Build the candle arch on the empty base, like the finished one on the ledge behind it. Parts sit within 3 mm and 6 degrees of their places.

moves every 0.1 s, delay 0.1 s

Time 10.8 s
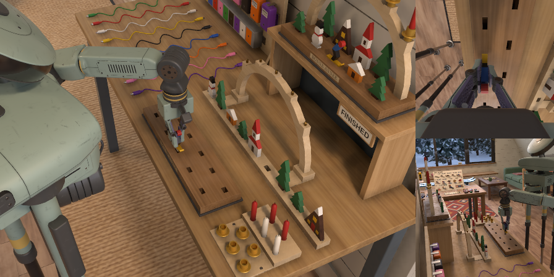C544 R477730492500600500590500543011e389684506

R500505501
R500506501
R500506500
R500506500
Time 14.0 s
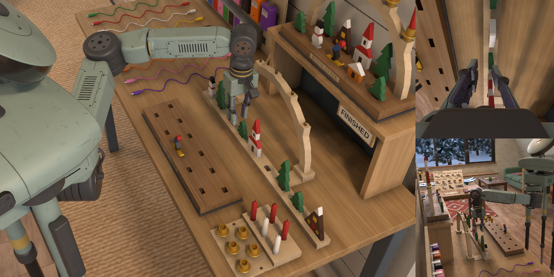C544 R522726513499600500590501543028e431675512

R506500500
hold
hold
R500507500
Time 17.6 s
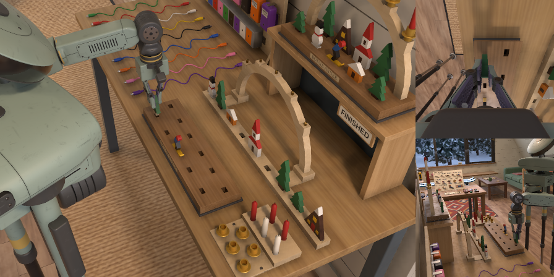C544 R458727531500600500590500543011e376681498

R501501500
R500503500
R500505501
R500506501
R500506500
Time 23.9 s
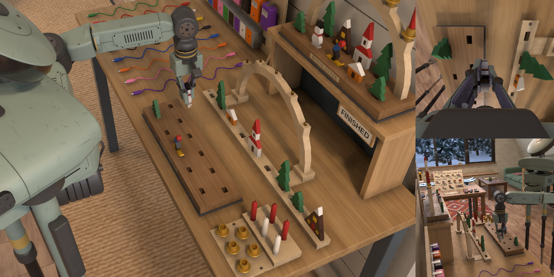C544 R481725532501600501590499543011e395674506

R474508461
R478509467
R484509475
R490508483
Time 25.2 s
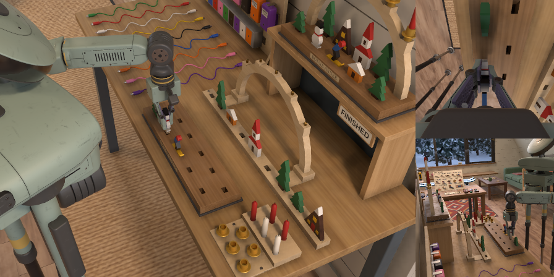C544 R468731512501600500590500543011e378676499

R500506500
R501507500
R500506500
R500505500
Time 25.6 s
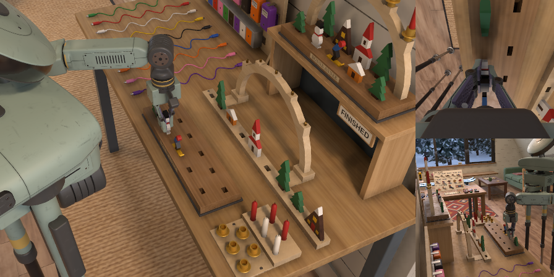C544 R468734512500600500590500543011e378677499

hold
hold
hold
R500500500500500500510
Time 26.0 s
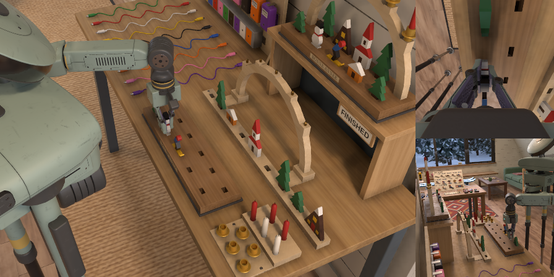C544 R468735512500600500590500543011e378678499

R500500500500500500507
hold
hold
R498495504500500500510
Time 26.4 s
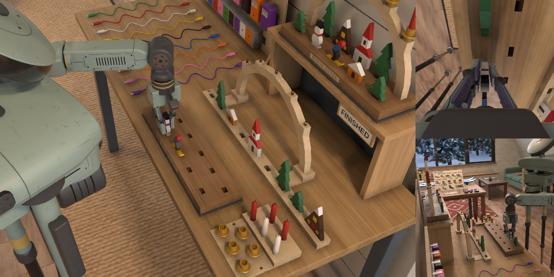C544 R468735512500600500590500543018e378678499

R495487510
R491478516
R489473519
R493471521
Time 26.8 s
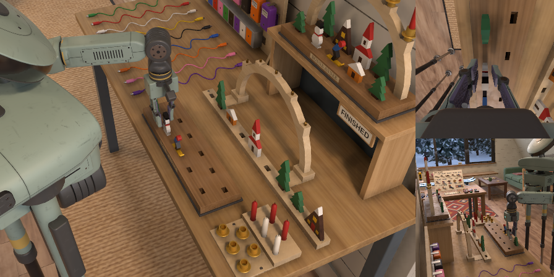C544 R465729516501600500590500543028e377676498

R502473521
R515477522
R527482524
R538486526
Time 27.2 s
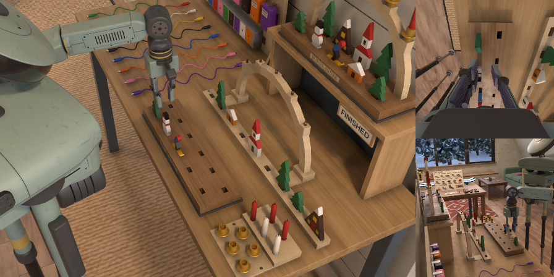C544 R468718525501600500590500543028e380672499

R546490527
R551493527
R553496526
R553498524
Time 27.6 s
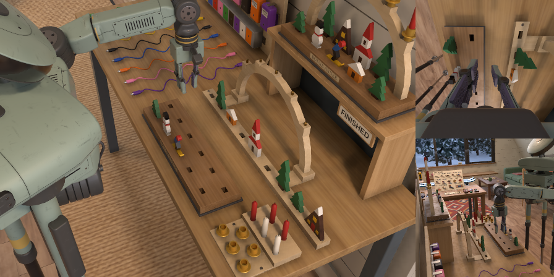C544 R486714536500600499590500543028e399669506

R549500521501500500500
R541500517
R533500514
R522501509
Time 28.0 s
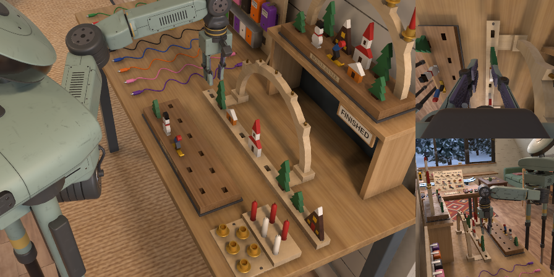C544 R505714544500600499590501543028e421669510

hold
R503501501
hold
hold
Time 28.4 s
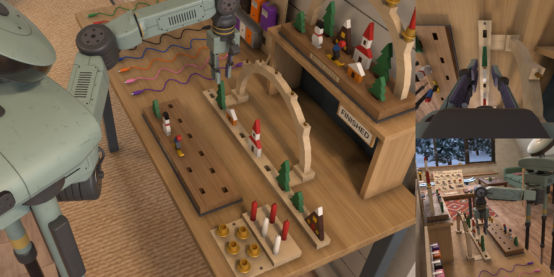C544 R509714546500600500590500543028e428669510

R500510501
R500521501
R499534500
R500540500500500500491
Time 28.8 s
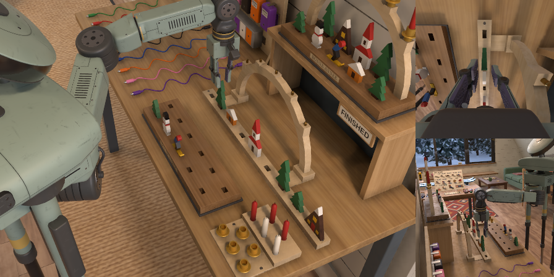C544 R509720546500600500590500543028e427671511

R500541499
R500537500
R500527500
R500517500500500500481
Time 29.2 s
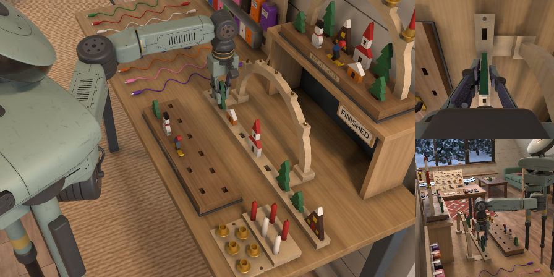C544 R509736546500600500590500543019e425679513

R500507500
R500504500
hold
hold
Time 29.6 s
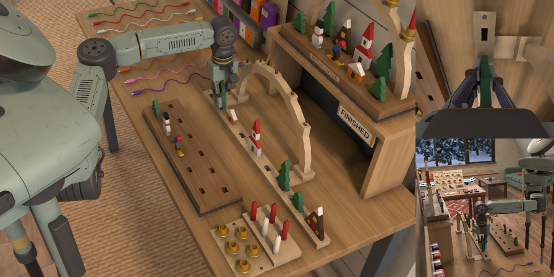C544 R509738546500600500590500543011e425681513

hold
R500500500
R500496500
R500489500
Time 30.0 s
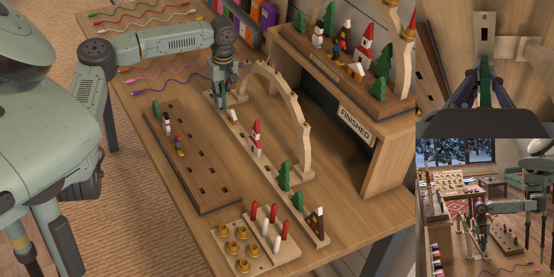C544 R509738546500600500590500543011e425681513

R500480500
R498475499
R489478493
R478484487
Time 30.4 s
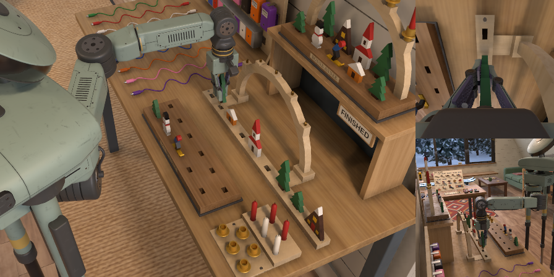C544 R509731545500600500590500543011e425678512

R468488480
R463493476
R459498473
R459501473
